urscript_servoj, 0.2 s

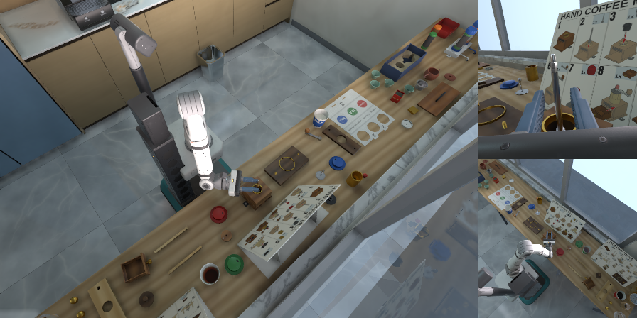R joints 114 22 137 112 84 20, 69 -480 124, 69 -72 4, -72 -69 -1, 32. Torso joints 301. Base. Camera -309 -801 1212, 32 38 -87, 77 -64 1
servoj([1.9962, 0.3806, 2.3991, 1.9463, 1.4730, 0.3429])
rq_move(181)
set_torso([0.301])
set_base([0.000, 0.000, 0.0000])

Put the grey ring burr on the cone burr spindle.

servoj([2.0147, 0.3732, 2.4063, 1.9290, 1.4793, 0.3453])
set_base([0.000, 0.000, 0.0003])
